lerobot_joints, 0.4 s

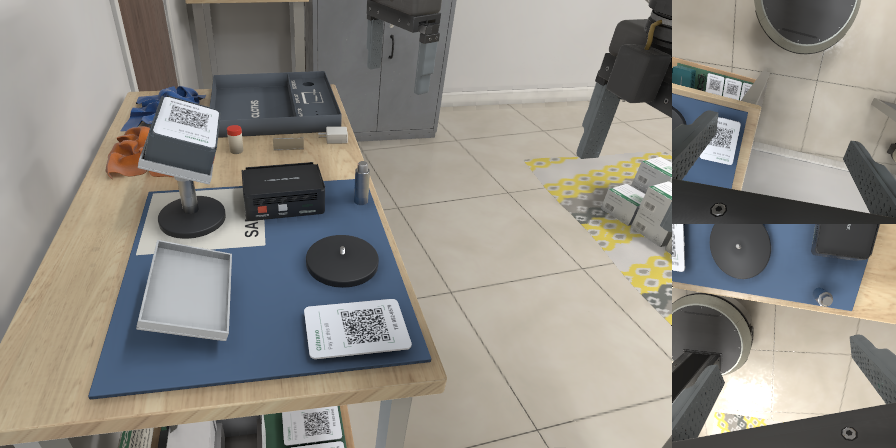R joints 144 58 -135 119 -81 25 -58, 415 -435 289, 0 0 -100, 35 -94 0, 110. L joints 129 -7 -89 116 -67 32 -141, 312 -54 323, 0 0 -100, 0 100 0, 110. Torso joints 756. Base. Camera 641 269 546, -15 -79 -60, -98 18 2
{"right_j1.pos": 144.4, "right_j2.pos": 58.0, "right_j3.pos": -134.8, "right_j4.pos": 119.0, "right_j5.pos": -81.3, "right_j6.pos": 24.7, "right_j7.pos": -58.3, "right_grip.pos": 100, "left_j1.pos": 128.9, "left_j2.pos": -6.7, "left_j3.pos": -89.0, "left_j4.pos": 115.8, "left_j5.pos": -67.4, "left_j6.pos": 32.4, "left_j7.pos": -140.5, "left_grip.pos": 100, "t1.pos": 756.0, "forward.pos": 0.0, "left.pos": 0.0, "turn_left.pos": 0.0}

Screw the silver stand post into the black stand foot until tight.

{"right_j1.pos": 142.3, "right_j2.pos": 59.0, "right_j3.pos": -135.5, "right_j4.pos": 117.9, "right_j5.pos": -80.4, "right_j6.pos": 22.5, "right_j7.pos": -59.9, "right_grip.pos": 88, "left_j1.pos": 128.9, "left_j2.pos": -6.8, "left_j3.pos": -89.0, "left_j4.pos": 115.6, "left_j5.pos": -67.4, "left_j6.pos": 32.5, "left_j7.pos": -140.7, "left_grip.pos": 100, "t1.pos": 756.0, "forward.pos": 0.0, "left.pos": 0.0, "turn_left.pos": 0.0}
